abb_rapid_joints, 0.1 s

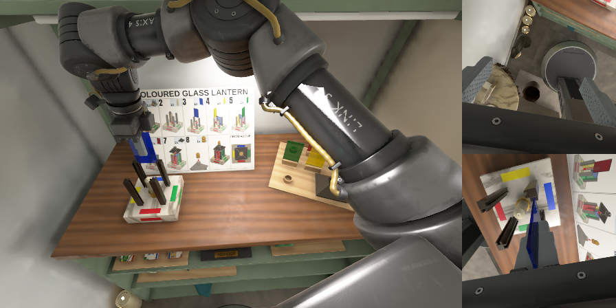R joints 120 -13 -117 64 -68 41 -83, 563 57 196, 2 5 -100, 95 -31 0, 2. L joints -1 144 59 131 -72 60 166, 298 271 407, 16 7 -98, -13 -99 -9, 110. Torso joints 689. Base. Head -21 44. Camera 127 -30 539, 67 -26 -69, -37 -93 0
T_ROB_R: MoveAbsJ [120.3,-13.5,-117.0,63.8,-68.4,40.7,-82.5], vmax, fine, tool0;
T_ROB_R: g_MoveTo 2.3;
T_ROB_L: MoveAbsJ [-0.8,144.3,58.7,130.8,-71.5,60.0,166.4], vmax, fine, tool0;
T_ROB_L: g_MoveTo 110.0;
Set_torso [689.2];
Set_base [0.0,0.0,0.0];
Set_head [-21.4,43.7];

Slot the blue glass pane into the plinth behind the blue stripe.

T_ROB_R: MoveAbsJ [119.4,-15.1,-118.7,62.1,-68.7,41.6,-83.3], vmax, fine, tool0;
T_ROB_R: g_MoveTo 0.0;
T_ROB_L: MoveAbsJ [-0.8,144.3,58.6,130.7,-71.6,60.0,166.3], vmax, fine, tool0;
Set_base [-0.1,0.0,0.0];
Set_head [-21.3,43.7];
